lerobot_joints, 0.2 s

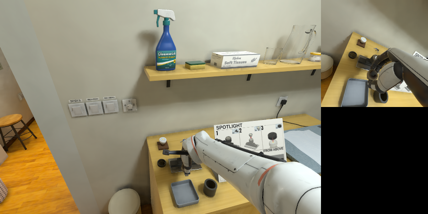R joints -20 -9 130 -31 28 27, 531 152 1015, 2 0 -100, 100 7 2, 39, tips 21 34 177, 34 94 178, 9 94 178, -14 59 80, -31 59 72. Torso joints 505. Base. Camera 30 176 1599, 86 18 -48, 20 -98 0
{"j1.pos": -19.7, "j2.pos": -9.0, "j3.pos": 129.9, "j4.pos": -30.8, "j5.pos": 27.8, "j6.pos": 27.4, "grip.pos": 29, "thumb_x.pos": 21.2, "thumb_y.pos": 33.8, "thumb_z.pos": 176.7, "index_x.pos": 33.8, "index_y.pos": 94.3, "index_z.pos": 177.8, "middle_x.pos": 9.1, "middle_y.pos": 93.9, "middle_z.pos": 178.1, "ring_x.pos": -14.0, "ring_y.pos": 59.3, "ring_z.pos": 79.8, "little_x.pos": -30.8, "little_y.pos": 58.9, "little_z.pos": 72.4, "t1.pos": 505.0, "forward.pos": 0.0, "left.pos": 0.0, "turn_left.pos": 0.0}

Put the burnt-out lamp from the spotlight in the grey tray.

{"j1.pos": -22.9, "j2.pos": -12.8, "j3.pos": 136.3, "j4.pos": -39.6, "j5.pos": 28.8, "j6.pos": 40.3, "grip.pos": 18, "thumb_x.pos": 23.1, "thumb_y.pos": 52.6, "thumb_z.pos": 172.8, "index_x.pos": 32.5, "index_y.pos": 86.1, "index_z.pos": 175.6, "middle_x.pos": 8.3, "middle_y.pos": 85.6, "middle_z.pos": 175.4, "ring_x.pos": -15.0, "ring_y.pos": 61.2, "ring_z.pos": 78.8, "little_x.pos": -29.9, "little_y.pos": 58.6, "little_z.pos": 73.1, "t1.pos": 505.0, "forward.pos": 0.1, "left.pos": -0.1, "turn_left.pos": 0.0}
